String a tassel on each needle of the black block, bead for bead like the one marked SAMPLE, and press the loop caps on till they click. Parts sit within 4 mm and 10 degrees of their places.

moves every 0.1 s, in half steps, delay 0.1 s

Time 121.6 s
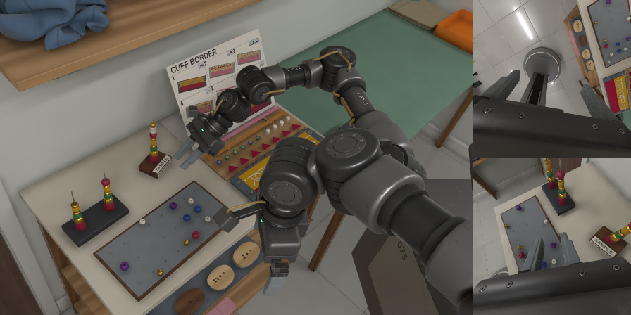C547 R492719444440571462446499584030e591655489 L530655337500600500491500600110e572576281

R562546448498484499500
R533562427498486499500
R512566419500490500500
R502568416500492500500
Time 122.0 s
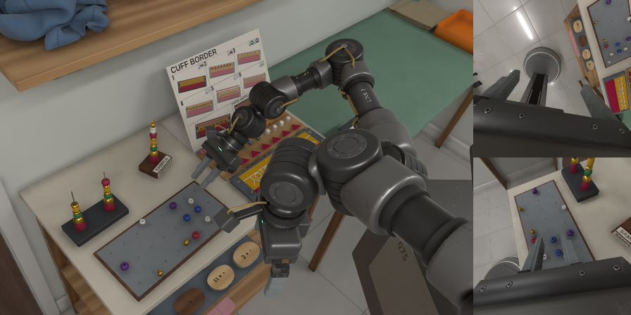C547 R500731430444571456438500578030e589659489 L530655337500600500491500600110e572576281

R503568419500494500500
R503568423500494500500
R502566432e462566483
R502558457500498500500e474548485
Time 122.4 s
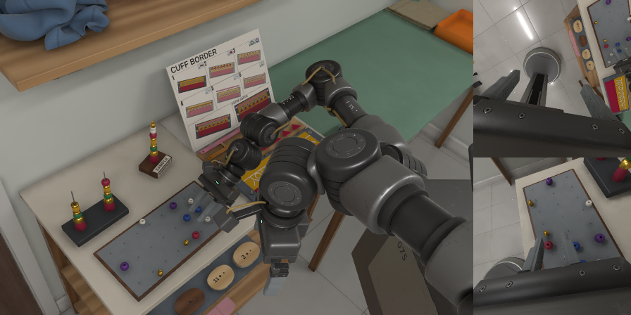C547 R500746414446571454435500576030e581675486 L530655337500600500491500600110e572576281

R499542481500498500500
R503524495
hold
hold
